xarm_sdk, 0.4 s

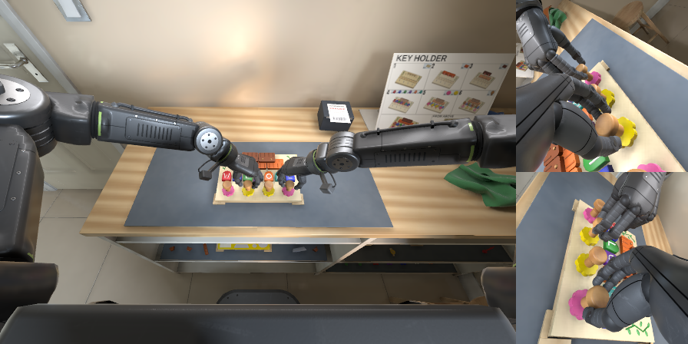R 442 -97 69, -1 -1 -100, 40 92 -1, 27, tips 14 20 104, 21 59 105, 4 60 105, -8 36 47, -18 35 43. L 444 33 68, 0 2 -100, 4 100 2, 27, tips 13 -19 105, 20 -58 105, 6 -59 105, -9 -36 47, -18 -35 43. Base. Head 0 54. Camera 127 1 569, 59 0 -81, 0 -100 0
right.set_servo_cartesian([442.0, -97.1, 69.0, -179.2, 0.0, 156.6])
right.set_gripper_position(286)
right.move_thumb(13.8, 19.8, 104.2)
right.move_index(20.6, 59.2, 105.2)
right.move_middle(4.5, 59.7, 105.1)
right.move_ring(-8.5, 36.2, 47.1)
right.move_little(-18.2, 34.7, 42.6)
left.set_servo_cartesian([444.2, 32.7, 68.5, 179.1, 0.2, 177.5])
left.set_gripper_position(290)
left.move_thumb(13.2, -18.6, 104.7)
left.move_index(20.2, -58.1, 104.6)
left.move_middle(5.7, -59.3, 105.2)
left.move_ring(-8.6, -36.1, 47.1)
left.move_little(-18.3, -34.9, 42.9)
base.move(0.0, 0.0, 0.0)
head.move(0.1, 53.9)

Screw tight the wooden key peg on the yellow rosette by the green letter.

right.set_servo_cartesian([444.2, -97.0, 69.6, -179.9, 0.1, 182.4])
right.set_gripper_position(298)
right.move_thumb(12.7, 18.8, 104.2)
right.move_index(20.6, 59.3, 105.1)
right.move_middle(5.5, 60.4, 105.0)
right.move_ring(-8.5, 36.2, 50.1)
right.move_little(-18.2, 33.7, 46.6)
left.set_servo_cartesian([442.6, 32.3, 68.6, 179.5, -0.1, 202.7])
left.set_gripper_position(295)
left.move_thumb(13.2, -18.3, 104.7)
left.move_middle(5.7, -59.2, 105.1)
left.move_ring(-8.5, -35.2, 51.2)
left.move_little(-18.2, -34.9, 44.7)
base.move(0.1, 0.0, 0.0)
